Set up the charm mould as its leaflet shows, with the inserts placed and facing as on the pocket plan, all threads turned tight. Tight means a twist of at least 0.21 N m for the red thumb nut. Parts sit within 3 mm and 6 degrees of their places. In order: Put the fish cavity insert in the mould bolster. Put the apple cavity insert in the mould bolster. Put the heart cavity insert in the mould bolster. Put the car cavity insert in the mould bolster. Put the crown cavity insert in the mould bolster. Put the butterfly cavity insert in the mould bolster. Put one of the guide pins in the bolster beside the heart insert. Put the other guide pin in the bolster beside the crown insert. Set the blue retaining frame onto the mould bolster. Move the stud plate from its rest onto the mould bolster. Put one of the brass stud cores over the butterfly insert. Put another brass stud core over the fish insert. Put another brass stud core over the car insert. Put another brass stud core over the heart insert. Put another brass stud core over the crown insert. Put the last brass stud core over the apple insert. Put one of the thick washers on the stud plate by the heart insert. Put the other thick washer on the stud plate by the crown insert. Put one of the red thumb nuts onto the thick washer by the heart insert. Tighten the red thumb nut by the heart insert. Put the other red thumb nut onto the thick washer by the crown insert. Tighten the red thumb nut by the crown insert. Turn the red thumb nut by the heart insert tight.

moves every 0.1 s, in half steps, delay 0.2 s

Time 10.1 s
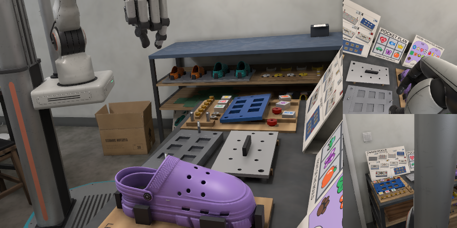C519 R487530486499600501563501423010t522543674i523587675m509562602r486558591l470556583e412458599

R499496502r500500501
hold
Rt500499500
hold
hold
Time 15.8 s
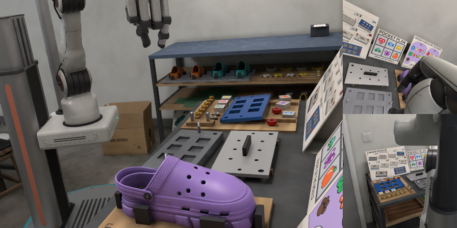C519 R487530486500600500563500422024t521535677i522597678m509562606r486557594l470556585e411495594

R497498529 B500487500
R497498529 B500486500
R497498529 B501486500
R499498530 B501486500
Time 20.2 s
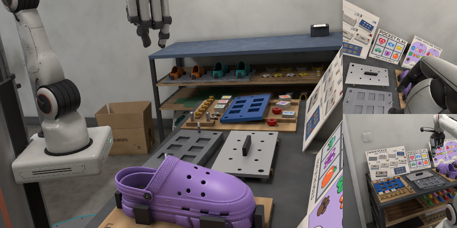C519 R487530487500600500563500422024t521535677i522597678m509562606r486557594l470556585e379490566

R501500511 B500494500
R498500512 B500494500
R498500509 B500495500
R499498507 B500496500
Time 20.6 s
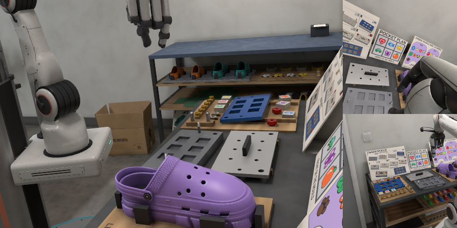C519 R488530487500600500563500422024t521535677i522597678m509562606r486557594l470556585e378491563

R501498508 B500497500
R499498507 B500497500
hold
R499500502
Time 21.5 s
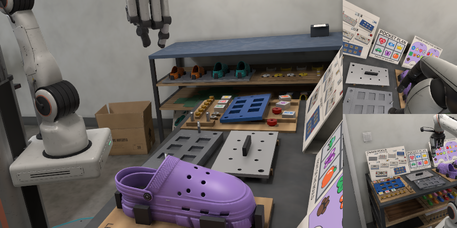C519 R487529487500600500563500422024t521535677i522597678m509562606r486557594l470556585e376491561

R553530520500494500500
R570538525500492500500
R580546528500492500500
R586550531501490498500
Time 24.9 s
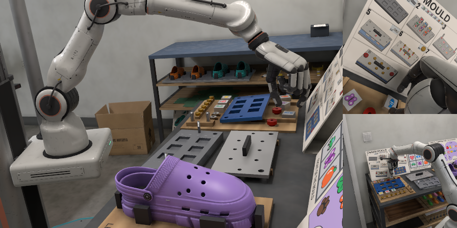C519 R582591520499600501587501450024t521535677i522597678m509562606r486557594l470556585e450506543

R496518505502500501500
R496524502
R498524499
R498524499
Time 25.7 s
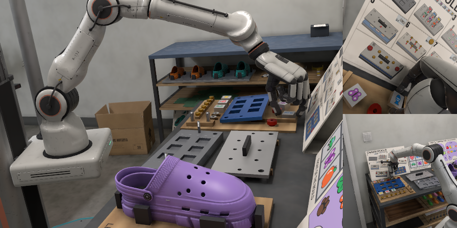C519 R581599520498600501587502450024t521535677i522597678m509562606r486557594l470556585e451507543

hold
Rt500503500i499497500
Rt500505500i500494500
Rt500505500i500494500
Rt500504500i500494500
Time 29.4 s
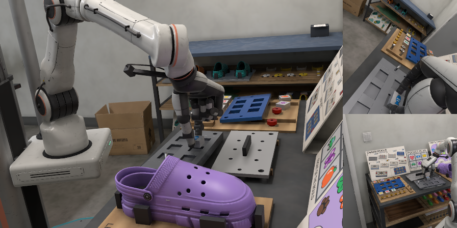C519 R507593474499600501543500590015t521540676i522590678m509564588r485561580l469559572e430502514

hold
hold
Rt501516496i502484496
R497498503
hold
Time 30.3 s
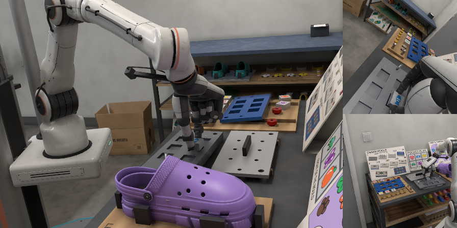C519 R506594474499600501543500590015t521540676i521590678m509564588r485561580l469559572e430502514

hold
R497498503497502500500
R497500503t501510497i501490497
R497504503
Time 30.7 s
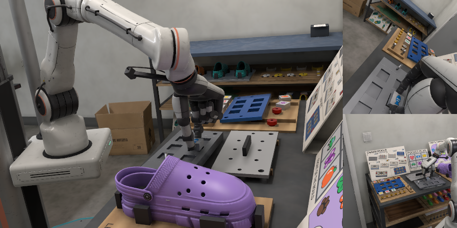C519 R506594474498600500543501590015t521540677i522590678m509564588r485561580l469559572e429502514

R499506502t501510498
R499506502t502513497i502488497m500500501
R499506502t502519495i503482495
hold
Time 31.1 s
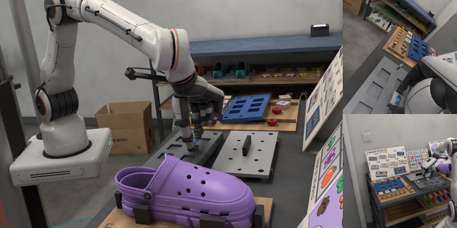C519 R506595474498600500543501590016t521540677i521590678m509564588r485561580l469559572e429502515

hold
Rt501516496i502484496
Rt501507498i501493498
Rt500499500i500501500
Rt500499500
Rt500499500i500502500
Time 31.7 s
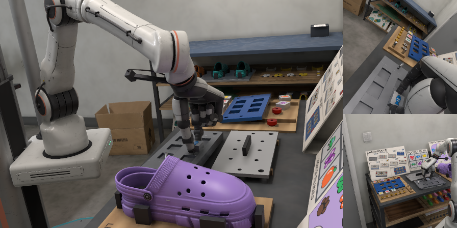C519 R506596474499600500543501590016t521540676i522590678m510564589r485561580l469559572e429502514

Rt500499500i500502500
Rt500497500i500504500
Rt500495500i499508500m500497505r501497504l501498505
Rt500496500i499508500m500496507r501495506l500498504
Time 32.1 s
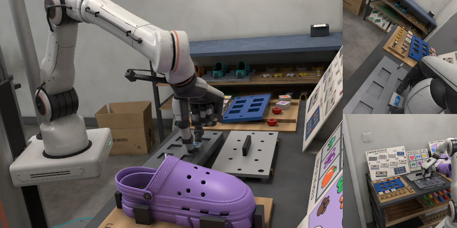C519 R506596474499600500543501590019t521538677i522592678m510564589r485561580l469559572e429502514

Rt500499500i499507500m499499512r501498509l500497508
Ri500504500m499500509r500499506l501499506
R499486502i500502500m499502506r500499504l501500505
R499470502i500499500m500500503r499500503l501500502
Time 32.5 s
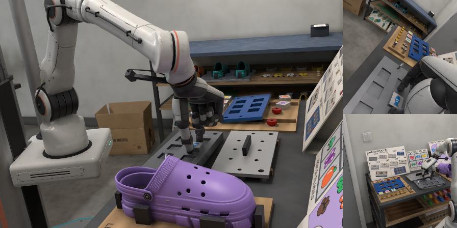C519 R506596474498600500543501590025t521534677i521601678m509561601r486557588l469556580e429502514

R513466516500506500500i500496500m500501503r500500503l500500502
R534476538500514500500
R553486558500520500500m500501502r500500503l500500502
R563494571500526500500l501499501
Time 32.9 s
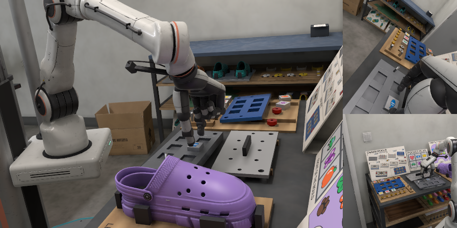C519 R509591476498600500546501589025t521535677i521600678m509561604r486557592l469556583e429501516

R570498579500528497500l501499501
R571496580500528497500
R573496579500528497500
R573498579499530494500
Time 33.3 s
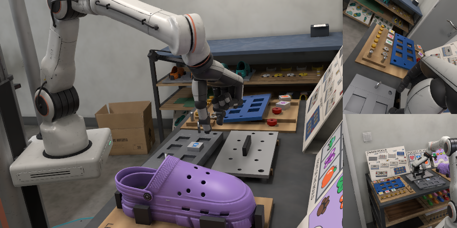C519 R523590491497600500562502578024t521535677i522599678m509562605r486557594l470555584e429499522

R571498578499530494500
R568496578499528494500
R571496580499528494500
R571496578499528494500
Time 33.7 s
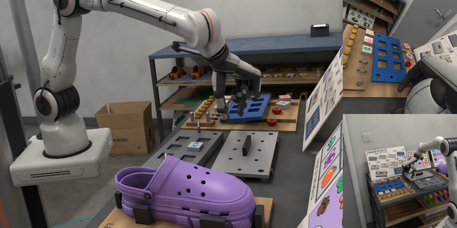C519 R541590510496600500579503561024t521535677i522599678m509562605r486557594l470555585e431497531

R571496578501528496500
R571496580501530496500
R573498579499530494500
R574498580499528494500
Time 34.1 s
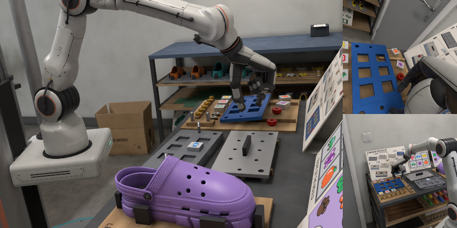C519 R555590524496600501589503545024t521535677i522599678m509562605r486557594l470555585e434498535

R571498580498528496500
R570496579500528497500
R573496579501528496500
R573498579499528494500
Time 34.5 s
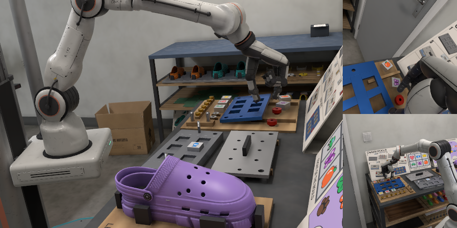C519 R571590541496600501597503524024t521535677i522599678m509562605r486557594l470555585e441500541

R566498574498526496500
R558496565500524497500
R542506547500516497500
R521518525498508496500
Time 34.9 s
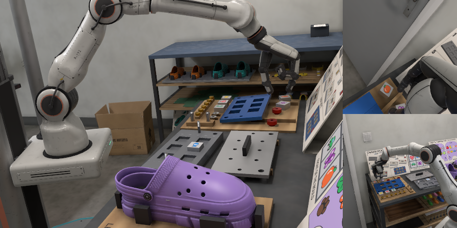C519 R586590557497600501600503504024t521535677i522599678m509562605r486557594l470555585e451507548

R508518509
hold
hold
hold
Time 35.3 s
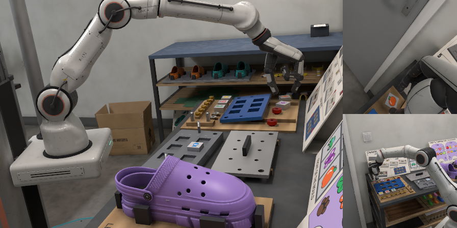C519 R591593562498600501600502498024t521535677i522599678m509562605r486557594l470555585e456511552

hold
hold
R498498496
hold
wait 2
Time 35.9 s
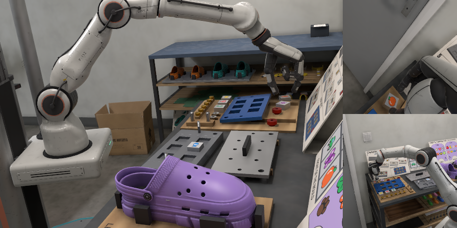C519 R591593562498600501600502498024t521535677i522599678m509562605r486557594l470555585e456511552

R496508499
R494520501
R496526502501500498500
R499522502
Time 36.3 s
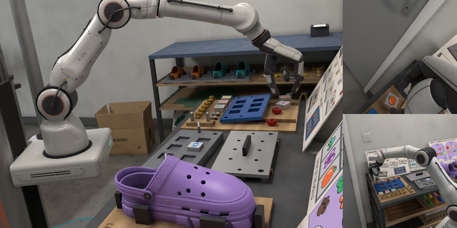C519 R590595562498600501600502498024t521535677i522599678m509562605r486557594l470555585e456511552

R498514499
hold
hold
hold
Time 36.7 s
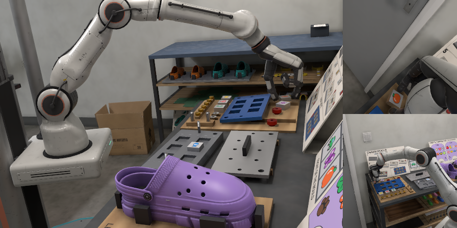C519 R590599562499600501600501498024t521535677i522599678m509562605r486557594l470555585e457511552

Rt500505500i500495500
hold
Ri500495500
Rt500504500i500495500
Rt500504500i500495500
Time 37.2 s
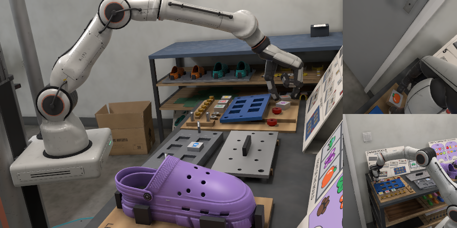C519 R590599562499600501600501498018t521539677i522595678m509562605r486557594l470555585e457511552

Rt500502499i500497499
Rt501512497i502486496m500500498r500501497l500501498
Rt502523493i503477492m500500495r500500496l501500496
R498488499t503528491i504473491r500500496l501501496
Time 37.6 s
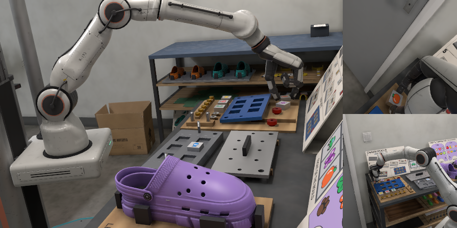C519 R590599562499600501600501498015t521541676i522592678m509562605r486557593l470556584e457511552

R498470499t503529490i504473490m500500495r500500496l501501496
R495444496t503530490i505472490m500500496r500500496l501501496
R488424490m500500496r500500496
R473428476500510500500i504471490m500500496r500501496l500501497
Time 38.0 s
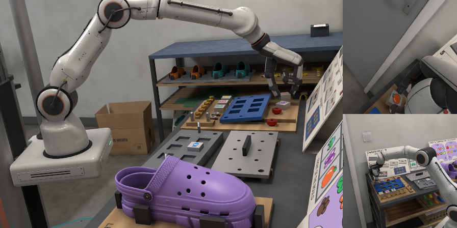C519 R590593562499600501600501498013t522542676i522591678m509562598r486557588l470557579e455510552

R454454458502528501500m500500496r500501496l500501497
R437480441502540501500t503529491m500500496r499501496l500501497
R424494431499542502500t503528491i505473491m500500496r499501497l500501497
R420498428499542502500t503526491i505474491m500501496r499501497
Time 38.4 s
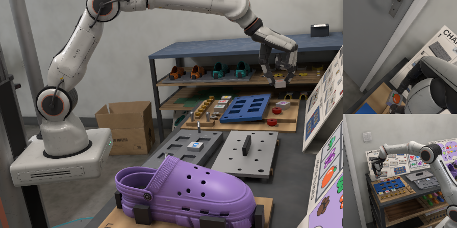C519 R583583555500600502599501485013t521542676i521591678m509562594r487557584l470558575e449505551

R417500425499544504500t502525492i504475492r500502498l500501498
R418500424499546504500t502524493i502476492m500502498
R419500425497544503500i503475492m500501499r500502499
R420502428497544503500i504476492r499502499
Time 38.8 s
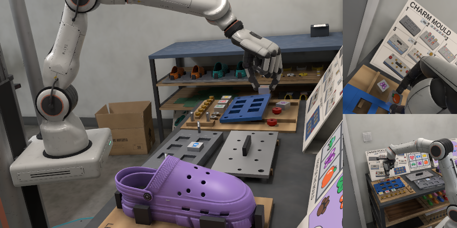C519 R566582540501600503589501454013t521542676i522591678m509563590r486559580l469559573e434496549

R418502426497544503500
R419500425498544506500t502523493i503477493
R419500425498544506500
R417502425497544503500
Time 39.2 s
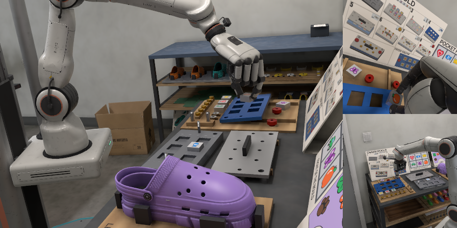C519 R547582522501600502566501424014t521542676i522591678m509564589r485560579l469559572e420491548

R418500426497544503500
R418500426499546504500t503522494i504478493
R419500425499546504500t502521494i503479493
R418502426497544503500
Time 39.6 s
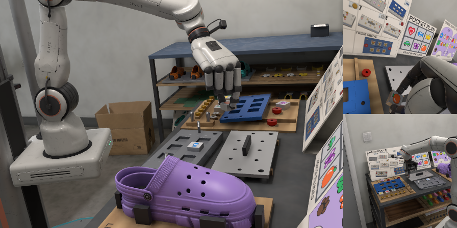C519 R531582508502600502541501409014t521542676i521591678m509564589r485560579l469559572e414490547

R418500426497544503500i503479494
R418502426499544504500
R418502424499544504500
R418502424499546504500
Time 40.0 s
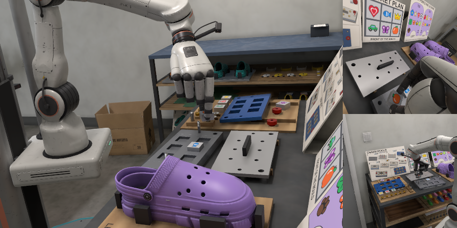C519 R514582492502600502509501400014t521542676i521591678m509564589r485561579l469559572e408489547

R418500424499546504500
R423500430497544503500t502519495i503480494
R429502438497544503500i503481494
R446518452499534504500t502518495
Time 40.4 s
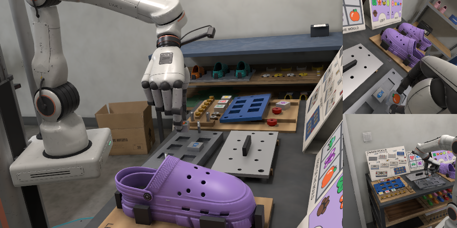C519 R496582476502600502476502403014t521542676i522591678m509564589r485561579l469559572e406489546

R465540467499518504500i503482495
R481552482
R491550495t502519494i503481494
R497532500
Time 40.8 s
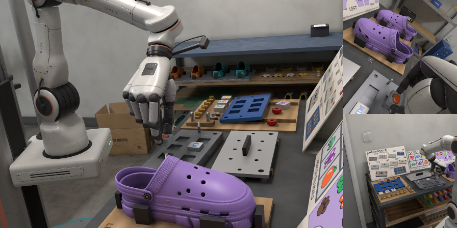C519 R486588467501600501457502410014t521542676i522591678m509564589r485561579l469559572e408489544

R499514502
Rt502521494i503479493
Rt502524493i503476492
Rt503525492
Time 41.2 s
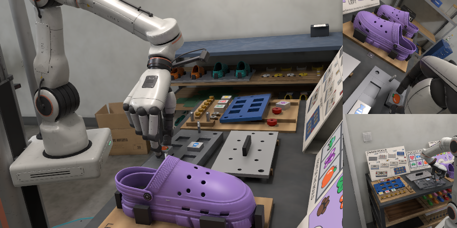C519 R485594467500600501457501410014t521542676i522591678m509564589r485561579l469559572e410489542

Ri504475492
Ri504476492
R502498501
hold
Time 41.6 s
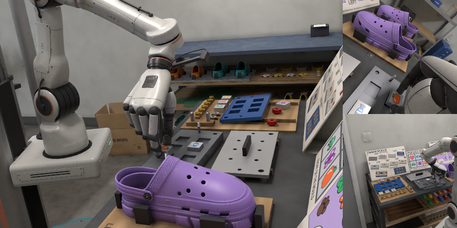C519 R485594467500600501457501410014t522542676i522591678m509564589r485561579l469559572e410489542

hold
hold
R497500503497500497500
R498502506
R499504504497500497500
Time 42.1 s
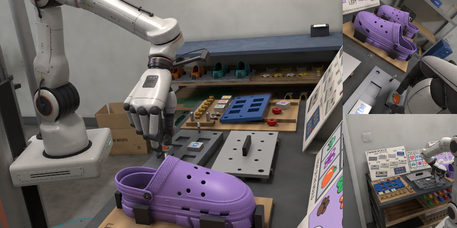C519 R485594467500600501457501410014t522542676i522591678m509564589r485561579l469559572e410489542

R499506502
R497506500
R498506499
hold
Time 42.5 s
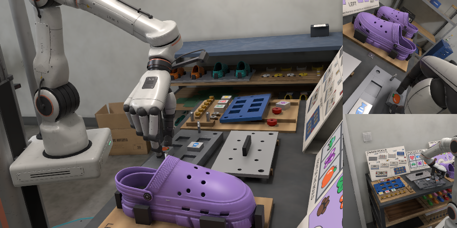C519 R485595468502600498457499410014t522542676i522591678m509564589r485561579l469559572e409489543

hold
hold
Rt501513497i502488497
R499500502t500499500i500499500
Ri500501500
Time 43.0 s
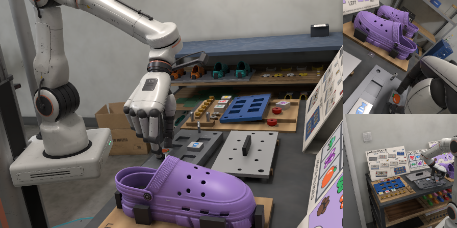C519 R485596468502600499457499410014t521542676i522591678m509564589r485561579l469559572e410489543

Rt500499500i500501500
Rt500499500i500502500
Rt500498500i500503500
Rt500496500i500504500
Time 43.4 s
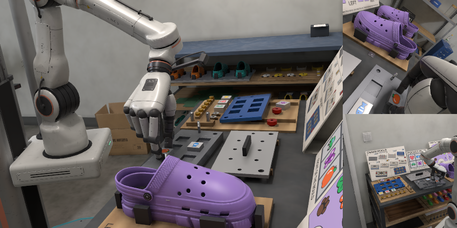C519 R485596468502600498457499410018t521539676i522593678m509564589r485561579l469559572e410489543

Rt500497500i500504500
Ri500502500
R500498500r501500500l499500500
R500488500
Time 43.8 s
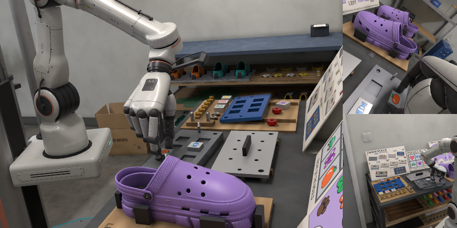C519 R485596468502600498457499410023t521536676i522597678m509564589r485561579l469559572e410489543

R500472500m500499505r501499502l500498503
R502452507t500499500m500498510r500499505l501499505
R508438522500496500500m500497511r500496507l502497508
R520444542502484501500i500501500m500497506r499498509l501499504
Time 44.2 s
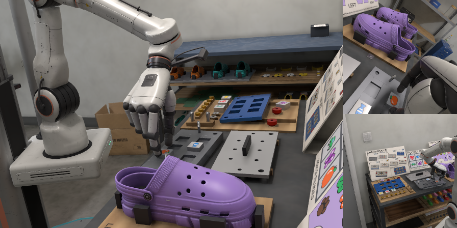C519 R485592468502600498457499410023t521536676i522597678m509563591r487560581l468558574e409489543

R531470564505468504500m500499505r499499506l500500502
R540492581507456503500r499500506l500500502
R546500593507454503500m500500503r500500503
R547500597507454503500m499501503r500500503l501500502
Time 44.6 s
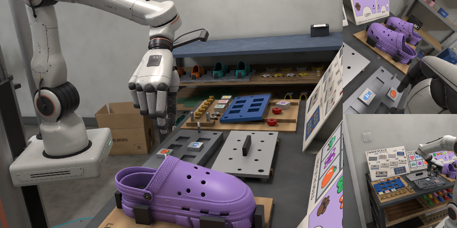C519 R491583478500600500473500404022t521535676i522598678m509560601r486557590l469557579e403488546

R549500599509454502500l501500502
R549500599510454500500l501500502
R549500599509454502500m500501502
R549500599509454502500m500501501l500499502
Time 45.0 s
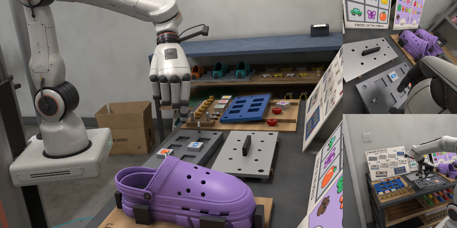C519 R501583499496600504507505400023t521535676i522599678m509561604r486557593l469557582e399488548

R549500599510452500500
R549500599510452500500
R549498599510454503500
R551498600510454503500l501500500
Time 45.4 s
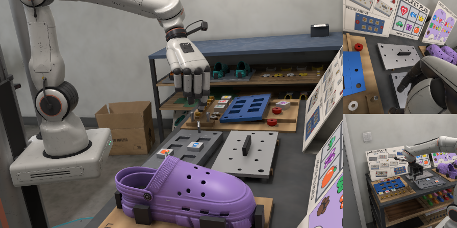C519 R512583520492599507540510409023t521535676i522599678m509562605r486557594l469556584e399488549

R551500600510454500500
R549500599510454500500
R549498599510454500500
R548498597510454500500
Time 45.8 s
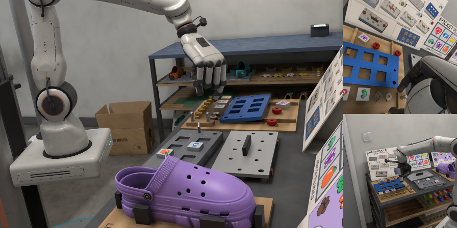C519 R524583545485598508571517432024t521535676i522599678m509562605r486557594l470556584e407489550

R546500593510456500500
R540508581510464500500
R527524555507476501500
R515536530506486499500
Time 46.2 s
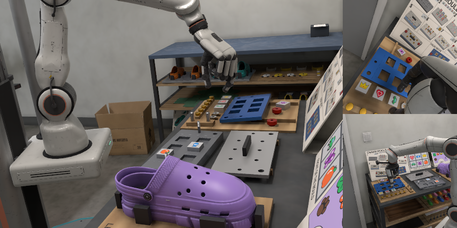C519 R534583564480598507588522459024t521535676i522599678m509562605r486557594l470556584e416490552

R505540509
R500532500
R498516499
R498502499
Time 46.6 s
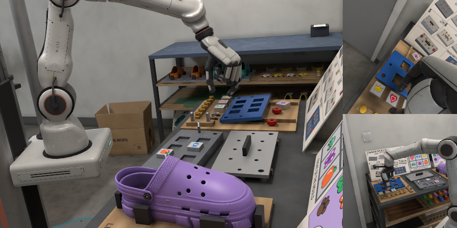C519 R536591568479597508591523465024t521535676i522599678m509562605r486557594l470556584e420491553

R497498497501500498500
hold
R498498499
R501504498
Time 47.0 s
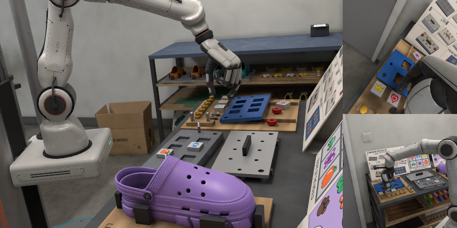C519 R536592568479597509591522465024t521535676i522599678m509562605r486557594l470556584e420491553

R504512498
R503518497
R498518499
R492512501
